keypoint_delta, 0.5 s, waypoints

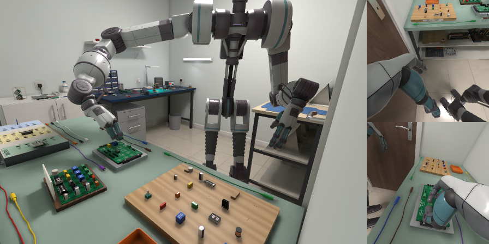R -279 323 737, 28 94 19, 64 -4 -76, 1, tips 24 43 133, 28 73 135, 9 55 78. L 448 326 838, -22 88 42, 33 -34 88, 119, tips 21 14 152, 30 -130 154, 6 -130 154. Base. Camera 376, 1 31 95, 100 -2 0

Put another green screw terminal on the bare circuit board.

R492506505500500501495501509t501510496i501490495m500500500 L500500500500500500500501500t500500500i500500500m500500500 B500500500
